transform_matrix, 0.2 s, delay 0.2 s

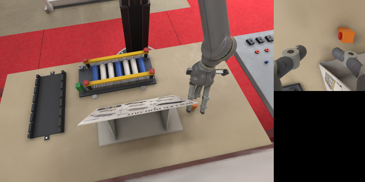R 688 211 937, 5 -1 -100, 97 -22 5, 47, tips 0 -36 175, 30 124 157, 0 34 178, -30 123 159. Base. Camera 988 -84 1594, -44 2 -90, 11 99 -3
matrix: 0.219 0.974 0.053 0.688 0.976 -0.219 -0.012 0.211 0.000 0.054 -0.999 0.937; gripper: 0.047; thumb: 0.000 -0.036 0.175; index: 0.030 0.124 0.157; middle: 0.000 0.034 0.178; ring: -0.030 0.123 0.159
base: 0.000 0.000 0.000

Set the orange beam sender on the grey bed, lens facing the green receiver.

matrix: 0.203 0.978 0.057 0.721 0.979 -0.203 -0.012 0.212 0.000 0.059 -0.998 0.937; ring: -0.030 0.125 0.157
